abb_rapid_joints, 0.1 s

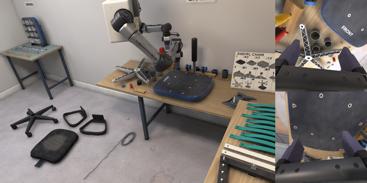R joints 38 7 -75 94 39 -98 77, 374 63 899, 0 0 -100, 0 100 0, 94. L joints -11 50 -12 131 45 -98 38, 294 338 949, 0 0 -100, 0 -100 0, 94. Torso joints 484. Base. Camera 367 -1539 1640, -19 83 -52, 98 14 -14
T_ROB_R: MoveAbsJ [38.4,6.9,-74.8,94.4,39.0,-97.7,76.6], vmax, fine, tool0;
T_ROB_R: g_MoveTo 94.0;
T_ROB_L: MoveAbsJ [-11.1,50.5,-12.1,130.6,45.1,-98.1,37.5], vmax, fine, tool0;
T_ROB_L: g_MoveTo 94.0;
Set_torso [484.1];
Set_base [0.0,0.0,0.0];

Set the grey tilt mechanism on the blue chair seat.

T_ROB_R: MoveAbsJ [38.4,7.0,-74.8,94.6,39.0,-97.7,76.7], vmax, fine, tool0;
T_ROB_L: MoveAbsJ [-11.0,50.4,-12.2,130.6,44.9,-98.3,37.6], vmax, fine, tool0;
Set_base [33.6,-15.8,7.0];
